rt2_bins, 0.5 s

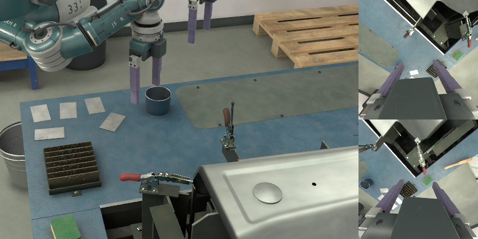R 392 -90 1241, 0 0 -100, 0 -100 0, 80. L 380 206 1255, 0 0 -100, 0 -100 0, 80. Camera 904 -950 1909, -35 72 -60, 88 47 5

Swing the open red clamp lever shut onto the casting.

0 128 128 128 128 128 128 0 137 138 101 130 122 143 128
